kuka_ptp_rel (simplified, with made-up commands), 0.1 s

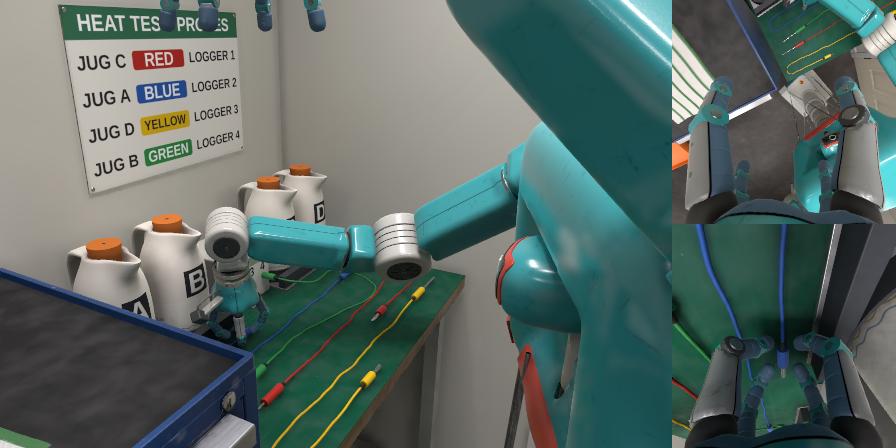R joints 46 25 -21 70 23 -105 84, 559 -324 22, 5 -25 -97, 43 -87 24, 34, tips 0 -24 123, 23 0 123, 0 23 123, -24 0 123. L joints 145 9 -114 23 -24 115 -45, 417 -37 543, 0 0 -100, 0 -100 0, 126, tips 0 73 123, 73 0 123, 0 -73 123, -73 0 123. Torso joints 414. Base. Camera 230 468 532, 18 -92 -34, -98 -19 0

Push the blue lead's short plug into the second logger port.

R: PTP_REL {A1 -0.20, A2 -0.13, A3 -0.08, A4 -0.21, A5 -0.16, A6 0.51, A7 0.08}
R: GRIP(25.8)
R: SET_thumb({thumb_x 0.0, thumb_y 1.2, thumb_z 0.0})
R: SET_index({index_x -1.3, index_y 0.0, index_z 0.0})
R: SET_middle({middle_x 0.0, middle_y -1.4, middle_z 0.0})
R: SET_ring({ring_x 1.0, ring_y 0.0, ring_z 0.0})
L: PTP_REL {A1 -0.13, A2 -0.26, A3 -0.03, A4 -0.53, A5 -0.05, A6 0.23, A7 -0.12}
